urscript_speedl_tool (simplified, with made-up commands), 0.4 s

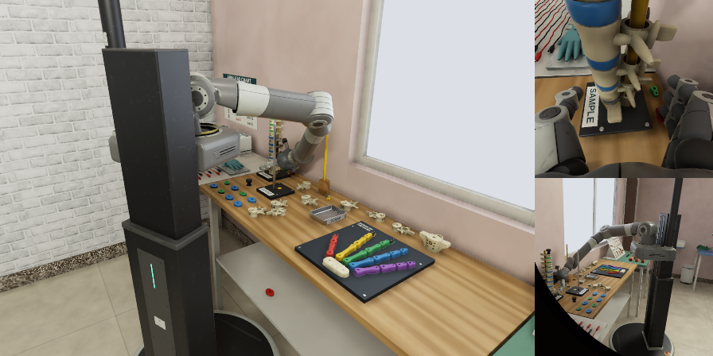R 53 582 1635, -39 50 78, 90 0 45, 140, tips 0 -83 176, 30 81 178, 0 80 178, -30 81 178. Base. Camera 644, 0 37 93, 100 0 0

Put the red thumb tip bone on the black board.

speedl(in_tool([-0.012, -0.001, 0.011, 0.00, 0.00, 0.00]), a=5)
rq_move(21)
set_thumb([0.000, 0.000, 0.000])
set_index([0.000, 0.000, 0.000])
set_middle([0.000, 0.000, 0.000])
set_ring([0.000, 0.000, 0.000])
set_base([0.000, 0.000, 0.000])
